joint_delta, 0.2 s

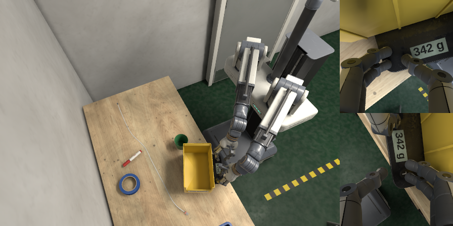R joints -50 88 97 -8 -62 79, 476 287 53, 38 25 -89, 85 -48 23, 26, tips 0 -22 145, 12 21 146, -12 21 146. L joints 32 87 51 20 -75 11, 535 375 41, 35 -18 -92, -67 -73 -11, 14, tips 0 16 145, 12 -15 147, -12 -15 147. Torso joints 683. Camera 872 612 1261, -17 -51 -85, -92 40 -5

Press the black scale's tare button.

R500500500500500500501t500499500i500501500m500501500 L500493500501507497499t500500500i500500500m500500500
